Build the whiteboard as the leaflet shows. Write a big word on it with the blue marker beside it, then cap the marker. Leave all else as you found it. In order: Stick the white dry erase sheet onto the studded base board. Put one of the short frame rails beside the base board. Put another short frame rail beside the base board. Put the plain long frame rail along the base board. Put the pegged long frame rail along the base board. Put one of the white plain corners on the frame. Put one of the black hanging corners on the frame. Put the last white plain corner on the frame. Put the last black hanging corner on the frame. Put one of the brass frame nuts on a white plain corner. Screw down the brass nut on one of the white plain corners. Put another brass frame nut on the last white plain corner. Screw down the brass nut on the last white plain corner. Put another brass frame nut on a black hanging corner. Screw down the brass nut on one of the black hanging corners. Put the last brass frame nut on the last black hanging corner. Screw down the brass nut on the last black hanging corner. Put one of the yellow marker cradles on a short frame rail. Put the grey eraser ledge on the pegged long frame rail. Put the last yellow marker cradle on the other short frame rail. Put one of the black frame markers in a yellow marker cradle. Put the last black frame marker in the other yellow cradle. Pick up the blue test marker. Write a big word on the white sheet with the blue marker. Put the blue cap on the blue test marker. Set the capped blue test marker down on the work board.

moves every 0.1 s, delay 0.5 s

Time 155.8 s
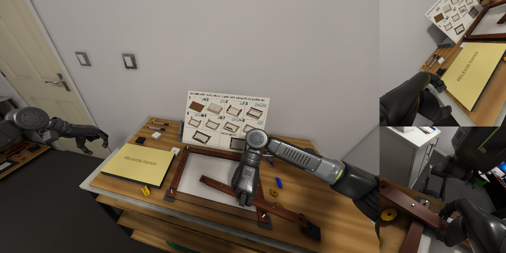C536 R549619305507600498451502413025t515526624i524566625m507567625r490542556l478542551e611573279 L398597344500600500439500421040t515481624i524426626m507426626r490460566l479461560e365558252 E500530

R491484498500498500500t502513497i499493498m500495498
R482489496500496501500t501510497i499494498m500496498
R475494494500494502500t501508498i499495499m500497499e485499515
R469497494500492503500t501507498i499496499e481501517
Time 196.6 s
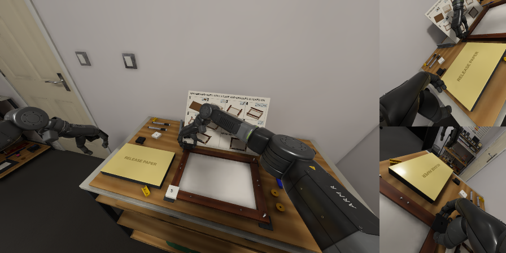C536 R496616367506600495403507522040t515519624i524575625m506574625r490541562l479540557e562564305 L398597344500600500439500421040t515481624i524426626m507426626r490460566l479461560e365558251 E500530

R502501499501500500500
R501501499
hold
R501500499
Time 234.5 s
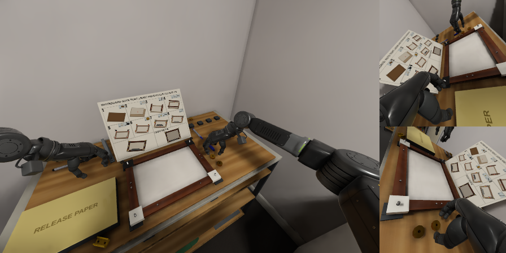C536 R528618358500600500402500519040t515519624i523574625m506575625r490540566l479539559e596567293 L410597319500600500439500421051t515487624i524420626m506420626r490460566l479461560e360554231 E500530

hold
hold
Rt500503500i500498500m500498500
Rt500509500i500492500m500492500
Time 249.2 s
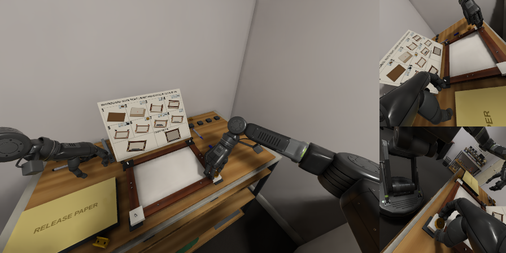C536 R525618329499600500424500434032t515523624i524570625m506570625r490540566l479539559e597569292 L410597319500600500439500421051t515487624i524420626m506420626r490460566l479461560e360554232 E500530

hold
hold
Rt500501500i500498500m500499500
R501499499t500504500i500495500m500496500
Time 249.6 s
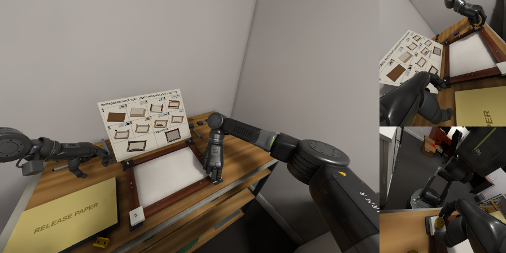C536 R525618329499600499491499400032t515523624i524570625m506570625r490540566l479539559e580565301 L410598319500600500439500421051t515487624i524420626m506420626r490460566l479461560e360554232 E500530

Ri500495500
Rt499504500i500499500m500496501
Rt499504500m500496500
Rt500504500m500501500
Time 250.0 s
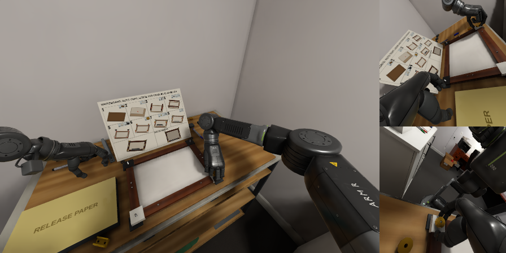C536 R525618329500600499514499401032t515523624i524570625m506570625r490540566l479539559e573558303 L410597319500600500439500421051t515487624i524420626m506420626r490460566l479461560e360554232 E500530

Rt501506498i499493498m500497498r500500499
Rt502519493i498486496m499490495r500500497l500501498
Rt504532486i497479494m499482493l501500497
Rt505534483i497478492m499481492r500500497l501500497
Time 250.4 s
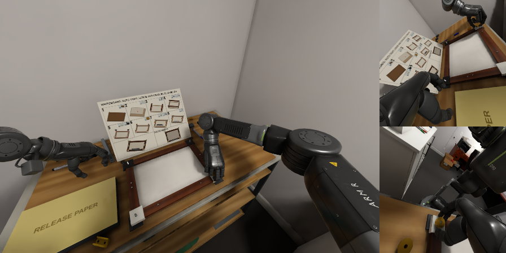C536 R525617329500600499514499401024t515528624i524569626m506566626r490540566l479539559e573558304 L410597319500600500439500421051t515487624i524420626m506420626r490460566l479461560e360554232 E500530

Rt506535482i497477492r500500497l501501498
R501499500501517500500t506534483i497479492r500500497l501500498e509492498
R502499499501538500500t505531485i496480493m499484493r500500497l500500498
R503499499501550500500t505528488i496482494m500488495r500500497l500500498
R502499499500554501500t508523490i496484495m500491496l500500498
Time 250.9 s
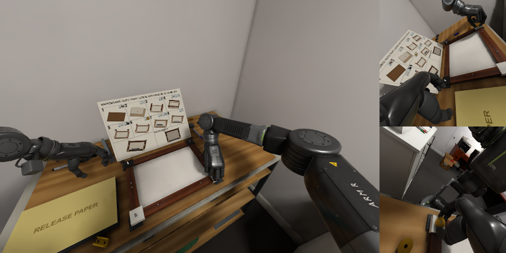C536 R525618329500600499514499401018t514533623i524567625m506565624r490540564l479539557e573558303 L410597319500600500439500421051t515487624i524420626m506420626r490460566l479461560e360554232 E500530

R501499499500554501500t511519493i496487496m501493497r500501497l500501498e544501480
R500499499501554501500t514515495i496489496m500493497l500501498
R500499499501554501500t515512496i496491497m500495498
R500499498500553501500t515512497m500496499r499501499l500501499e539492473
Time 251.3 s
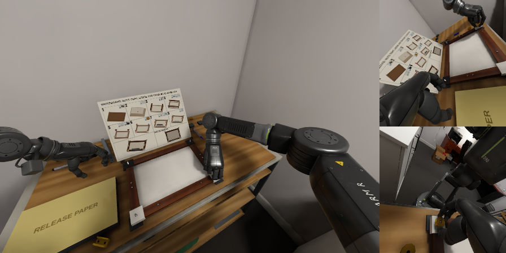C536 R525618329501600500490500401015t511534623i526566625m505562624r490540561l479540555e578557302 L410597319500600500439500421051t515487624i524420626m506420626r490460566l479461560e361554232 E500530

R502498496500538501500t514514496m500499500
R502498496500519501500t513519494i498488497m500498500r499502499
R501499496500507500500t514521493m500497499
Rt514519493i498488496m500496498
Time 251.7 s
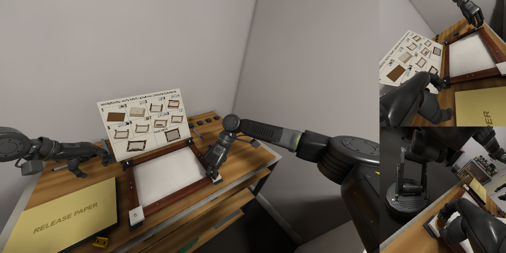C536 R525618329501600500423500436016t507533622i525565625m506563624r491540558l479540552e595558295 L410597319500600500439500421051t515487624i524420626m506420626r490460566l479461560e360554232 E500530

Rt514516494m500498498
Rt515514495i498490496m500500499
Rt515513495i498490497m500501500
R501499495499506500500t515516494i498489497m500499500
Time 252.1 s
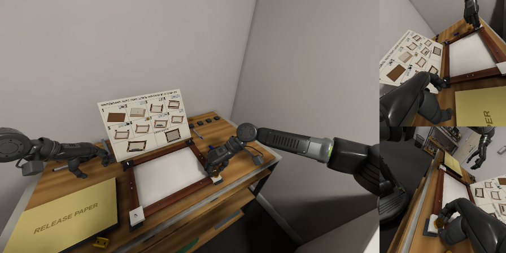C536 R525618329499600501401500484014t510533623i524565625m506560623r490542557l478541551e606556286 L410598319500600500439500421051t515487624i524420626m506420626r490460566l479461560e360554231 E500530

R501499495499523499500t516519493i498488497m500498500
R501499494499533499500t516521492i498487496m500496499e513480488
R500499493500525500500t516519493i498488496m500498499e508481492
R500499493500512500500t516516494i498489496e502488497
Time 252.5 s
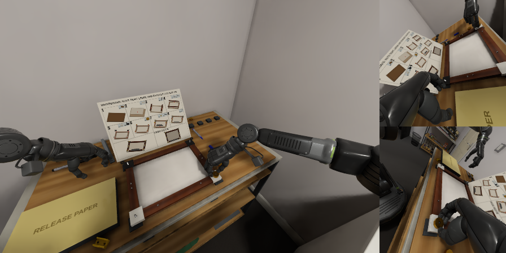C536 R525618329499600501401500487014t510533623i524565625m506559622r490542556l478541551e607555286 L410598319500600500439500421051t515487624i524420626m506420626r490460566l479461560e360554231 E500530

R499499493t516512496i498490497m500501500e499496500
Rt508512497i499490498m500499500
Rt508511498m500499501
Rt508509498i499491498
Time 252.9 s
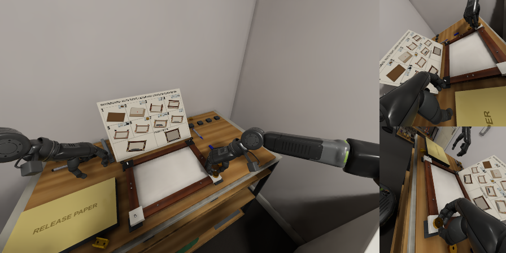C536 R525618329500600501402500518010t509535622i523564625m506557622r490542556l478541551e610552282 L410597319500600500439500421051t515487624i524420626m506420626r490460566l479461560e360554230 E500530

Rt510508499i499492498m500500501
Rt510505499i499494498m500502500r500500501l500500501
Rt509497501i500500499m501507502r500499502
Rt509490502i500506500m501512502r500499505l501498505
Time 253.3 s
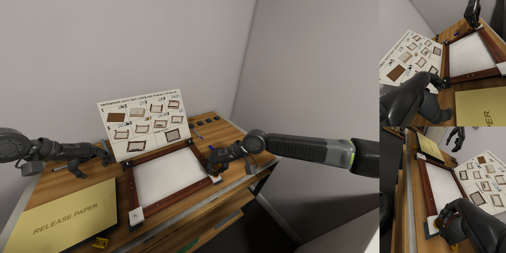C536 R525618329499600501403499524009t506536622i524563625m506557622r490542556l478541551e611549282 L410598319500600500439500421051t515487624i524420626m506420626r490460566l479461560e360554231 E500530

Rt509488502i500507500m501512502r500498508l500498504
Rt511489502i500507501l500499503
Rt506494500i500503500r500499505l500500502
Rt501499500
Rl501500502
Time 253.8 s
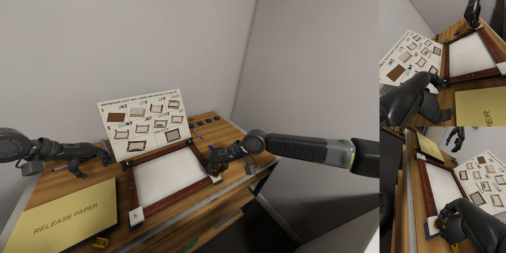C536 R525618329499600501403499524014t506533623i524564625m506561624r490542558l478541552e611549282 L410598319500600500439500421051t515487624i524420626m506420626r490460566l479461560e360554231 E500530

R501496500t498502500
R502491499l500500502
R503485502500498500500
R504480506500496500500t500499500i500501500m500501500
